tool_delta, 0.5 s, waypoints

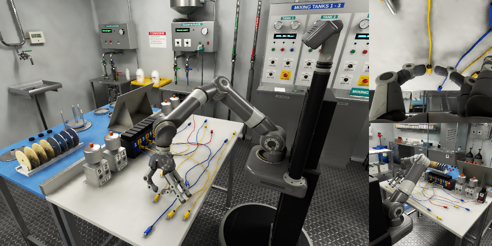R -119 647 680, -11 94 -33, 91 -4 -41, 18, tips 0 -22 157, 30 123 158, 0 19 159, -30 123 159. Base. Camera 668, -1 42 91, 100 2 0

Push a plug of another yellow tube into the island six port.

R504499516500500500498t500501501i500503497m500499501r500502498
